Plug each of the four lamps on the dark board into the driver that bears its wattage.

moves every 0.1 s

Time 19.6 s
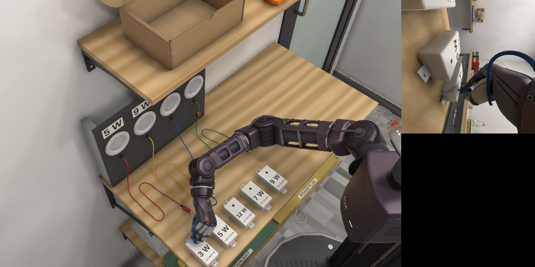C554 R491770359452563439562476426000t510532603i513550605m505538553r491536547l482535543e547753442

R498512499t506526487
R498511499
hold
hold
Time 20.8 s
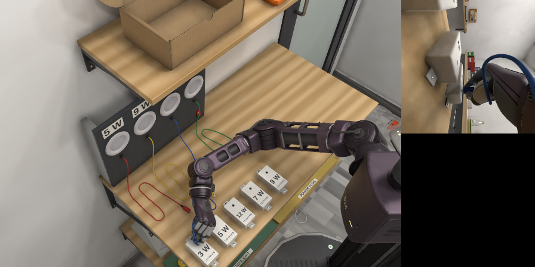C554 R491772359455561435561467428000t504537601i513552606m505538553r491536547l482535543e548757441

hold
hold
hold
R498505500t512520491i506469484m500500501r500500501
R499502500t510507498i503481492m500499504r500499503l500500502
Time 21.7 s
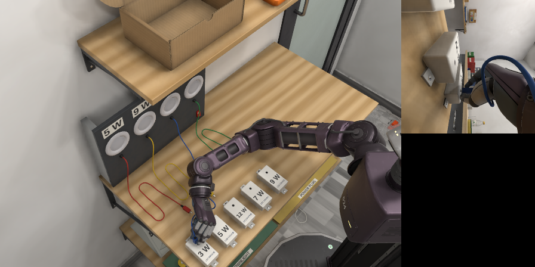C554 R491771359457562435561467428008t513525604i513554605m505537560r491534552l482533549e548756442

R499490498499497495500t502496501m500500502
R499488497499496494500t499500500i499500500
R499488497499496494500m500500502r500500502e491490495
R500491497499497496500t499502500i500499500
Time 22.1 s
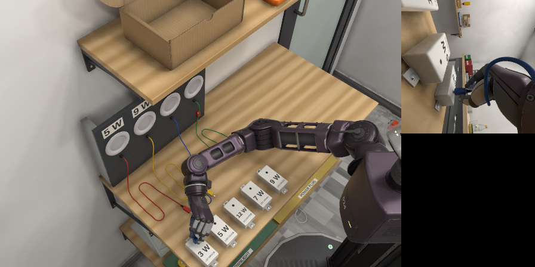C554 R491766359465564432562461432010t513523605i512555605m506537562r492534555l482533550e545753439

R501494498500498498500
hold
hold
hold
R500500500t500506500i501495500
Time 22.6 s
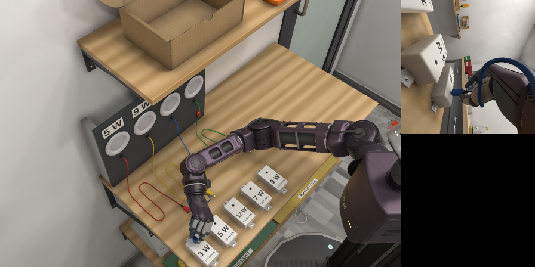C554 R491766358467565431562460432009t513524605i513554605m506536563r492534555l482533550e544752439

R499501500
Rt499506500i500495500
Rt500501499i500495500
Rt500505499i500496499
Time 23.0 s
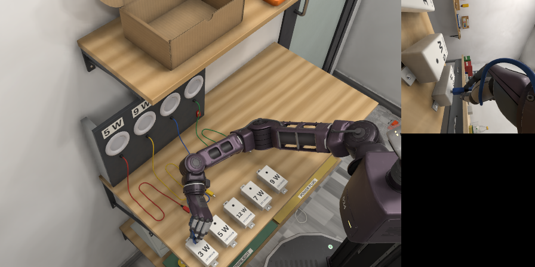C554 R491766359467565431562460432002t512528605i513550606m506536563r492534555l482533550e544752438

Rt501513496i502489496m500500498r500500498l500500499
R500501499t501515495i502488495m500500497l501500498
R500502500i502488495r500500497
R500503500t502514495i502487495m500500497l501500498
R500504500t502514495i503485495m500500497r500500498l500500498
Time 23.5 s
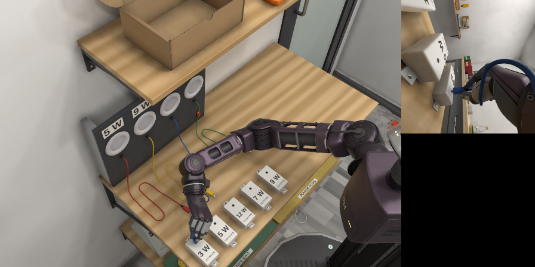C554 R491766359467564431562460433000t512532604i513550605m506537560r492534553l483533548e544752438

R500504500t502516494i503483493r500500498l500500498
Rt503519493i504480492m500500497r500500498l500500498
R500504499t503520491i504477490r500500498
Rt504522490i505475488m500500497r500500498l500501498
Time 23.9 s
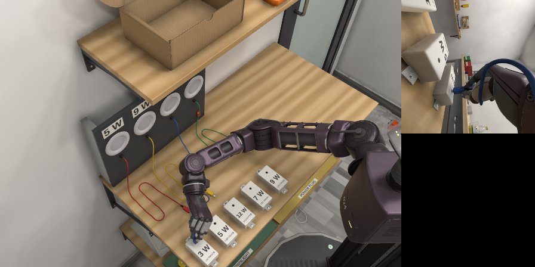C554 R491766359467564431562460433000t511533604i513550606m506537556r492534550l482533545e544752438

Rt504523489i505474487r500500498
R500505500t505526487i506471485m500500498r500501498
R499506501t505526486i506470484m500501498l500501499
R498507501t505526486
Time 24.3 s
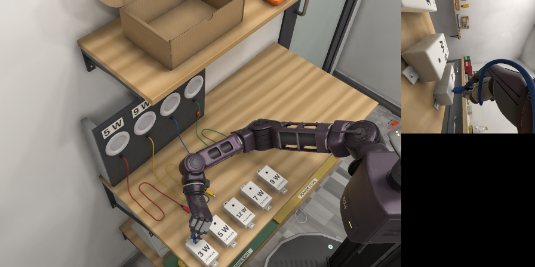C554 R491766359467564431562460433000t511534603i513551606m506537553r492535548l482535544e544753438

R497509501r500501499l500501499
R497511502
R497512502
R497513502
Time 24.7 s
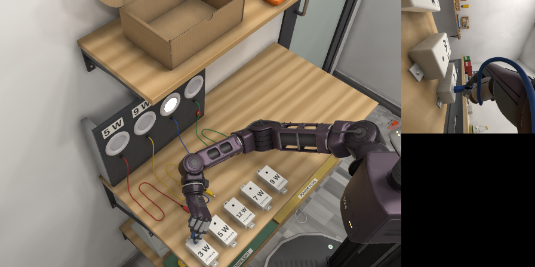C554 R490768360467564430562459433000t513536603i513553606m506538553r492535547l482535543e544753438

R496511502
R497512502
hold
R497511501
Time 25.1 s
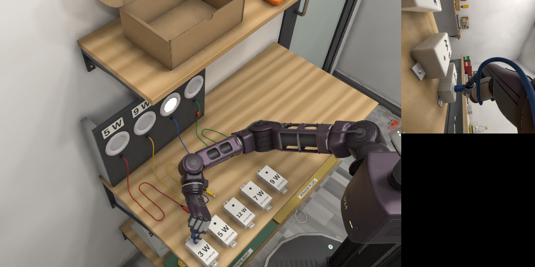C554 R490768360467563430562459433000t512539602i512555606m506538553r492535547l482535543e544753437

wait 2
R498507500t503517491i506469486m500500501
R499503500t501502498i503484494m500500502r500499501l500500502
R500501500501500500500t501484502i501502498m500500505r500499505l500499503
R500498501500501500500t500478502i500509499m500499505l501498506
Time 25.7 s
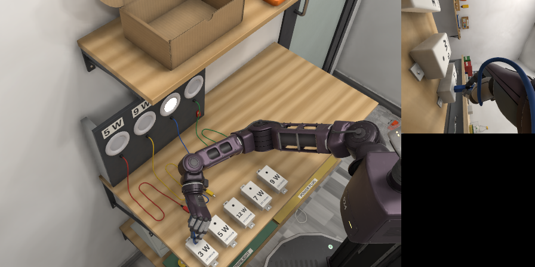C554 R490768360467564430562459433000t513537602i512554606m506538554r492535548l482535544e544753438

R502490505500502499500t500476502i500510499
R505480509501504495500t500487501i500509500m499500505l500499503
R505470512503509488500t500494500i500503500m499500504r500500502
R502465515505514481500i500500501l500500501e501473523
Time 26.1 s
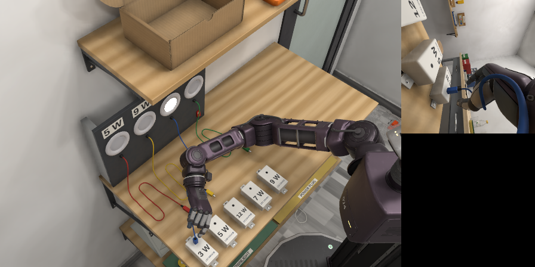C554 R491761364468568434554456428024t513514604i513565605m505537561r492534553l482533549e545750443

R496469520507519475500i500498500
R491479523508522471500r500500502
R487490525508524469500t500501501
R486498525508524469500t500501500
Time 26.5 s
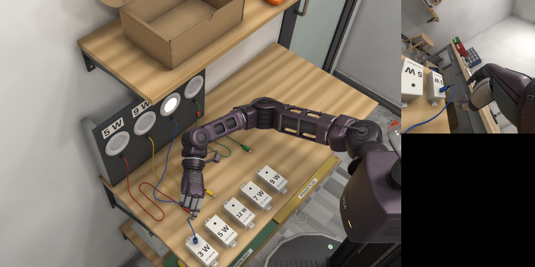C554 R488752373481585450512452413024t513514604i513563605m505537562r492534555l482533550e545738450

R485505525508523469500
R485509525509524468500t500501500
R487514523509524468500e496483500
R489519521508524469500e495486498
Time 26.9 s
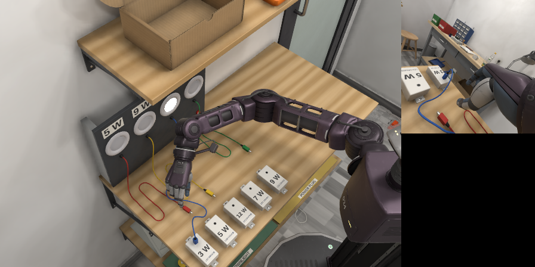C554 R482756384507593464463469412022t513515605i513563605m505537562r492534555l482533550e544731451

R492524517508521472500
R494527514507519475500
R496527509506515482500
R498525505504510488500
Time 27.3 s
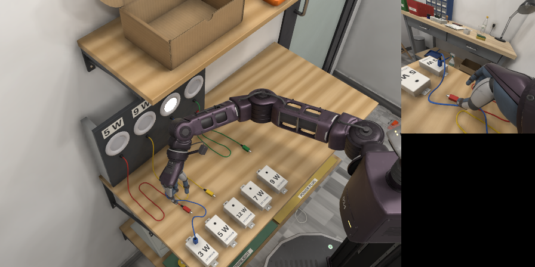C554 R480767391530590468434495425022t513515605i513563605m505537562r492534555l482533550e541730449

R500515501502505494500
R500505500
R501500499
hold
hold
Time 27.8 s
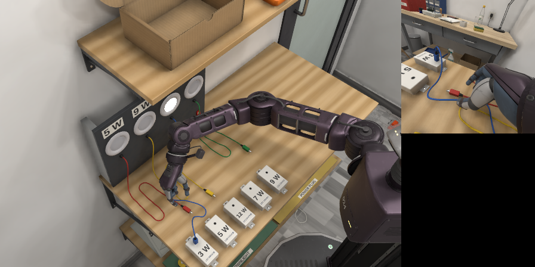C554 R479771391534589468431500428022t513515605i513563605m505537562r492534555l482533550e541731448

R501502498499500499500t500505500i500496500
R502505496497500497500
R504509495495501495500t500505500i500496500
R505511494493501494500t500505500i500496500
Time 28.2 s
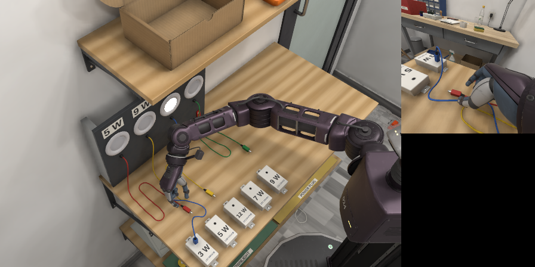C554 R480773390537586464431500428016t513520605i513560605m505537562r492534555l482533550e541733446

R505512494493501493500t500505500i500496500
R505513494493501493500t500505500i500496500
R505511494495501494500t500504500i500496500
R504507496496501496500t500505500i500496500
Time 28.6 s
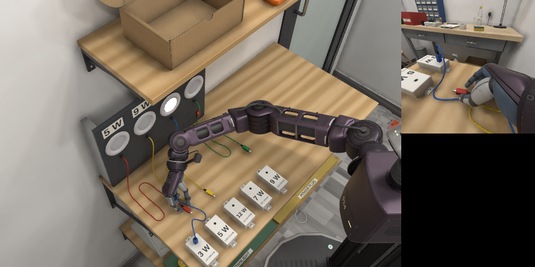C554 R482778388544578456430500429009t513525605i513556605m505537562r492534555l482533550e541738444

R503503497t500505500i500496500
Rt499505500i500495500
Rt499505500i500495500
Rt499506500i500495500
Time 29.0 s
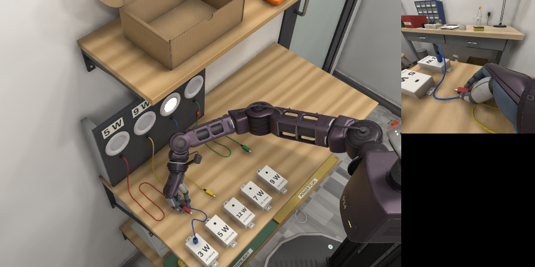C554 R483778387545577454429500429003t513529605i513552606m505537562r492534555l482533550e541739444

Rt500506498i501495499
Rt500513495i502488496m500500498r500500498l500500499
Rt501519493i503482494m500500497l500500498
Rt501519493i503482493r500500497
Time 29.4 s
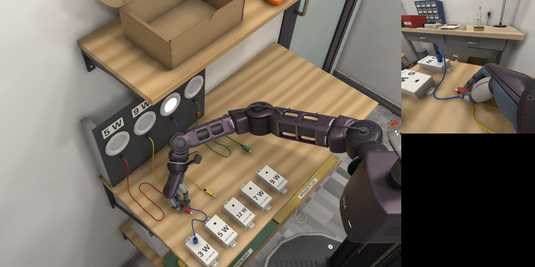C554 R483778387545577455429500429001t514530605i513550606m505537560r492534554l482533549e541739444

Rm500500497l501500498
Rr499500498l501500498
Rm501500497r499500498
Rr500500498l500500498
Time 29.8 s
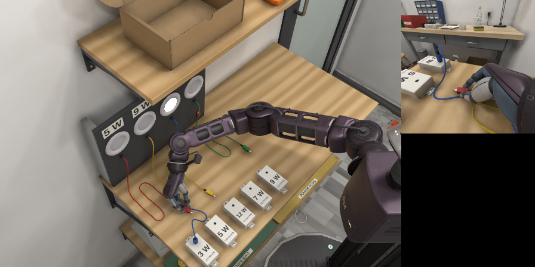C554 R483778387545577455429500429000t513530605i516549606m505537557r492534552l483533546e541739444

R501495499500498502500t501523491i501479491m500500498r500500498l500500498
R501486499500496507500t502524490i502478490m500500498r500500498
R503475498500492513500m500500498r500500498l500500498
R506468497500488519500m500500498r500501498e505486514
